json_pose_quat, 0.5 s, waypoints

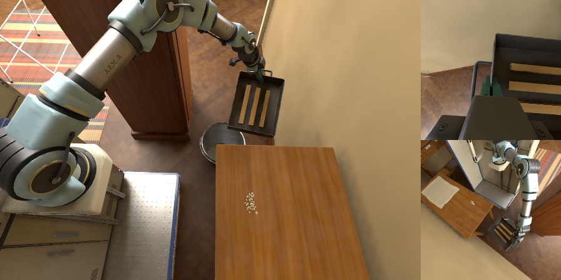R 680 -707 692, 12 -50 -86, -95 20 -25, 3. Camera 38 -471 1379, 43 -1 -90, 2 -100 2
{"arm": {"position": [0.680, -0.707, 0.692], "rotation": [0.104, 0.583, -0.768, 0.243], "gripper": 0.003}}

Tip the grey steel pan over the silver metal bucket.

{"arm": {"position": [0.724, -0.687, 0.664], "rotation": [0.037, 0.550, -0.769, 0.323], "gripper": 0.000}}
